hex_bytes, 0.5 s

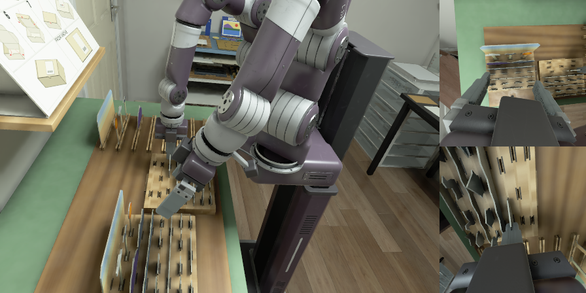R -81 593 761, 0 100 1, -100 0 -9, 1. L -35 413 417, -45 89 7, 15 0 99, 94. Base. Camera 675, 8 58 81, 99 -13 0

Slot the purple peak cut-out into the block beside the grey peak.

8038027F68017F5800D348027FC804800800800000800800800
